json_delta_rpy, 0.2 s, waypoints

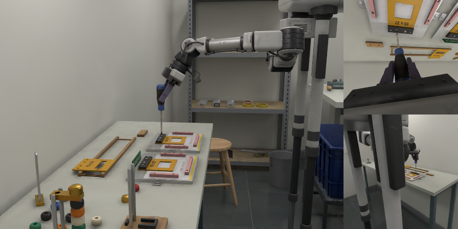R 726 313 178, 51 17 -85, -34 94 -2, 33. Base. Camera 486 1750 425, 13 -97 -21, -99 -14 -1

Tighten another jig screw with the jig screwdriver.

{"arm": {"position": {"x": 0.3, "y": 0.0, "z": -3.0}, "rotation": {"roll": 0.1, "pitch": 0.1, "yaw": 0.2}, "grip": 0.00}, "base": {"forward": 0.0, "left": 0.2, "turn_left": 0.0}}
